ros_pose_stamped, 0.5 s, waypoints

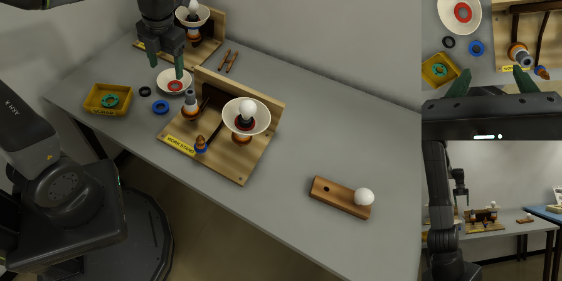R 394 172 201, 1 0 -100, 63 -77 1, 75. Camera 320 -379 661, 20 53 -83, 95 -32 2
pose: {position: {x: 0.3936, y: 0.1716, z: 0.2012}, orientation: {x: 0.942, y: 0.336, z: 0.003, w: 0.002}}
gripper: {position: 0.0750}

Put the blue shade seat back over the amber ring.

pose: {position: {x: 0.3619, y: 0.2140, z: 0.1078}, orientation: {x: 0.942, y: 0.336, z: 0.002, w: -0.001}}
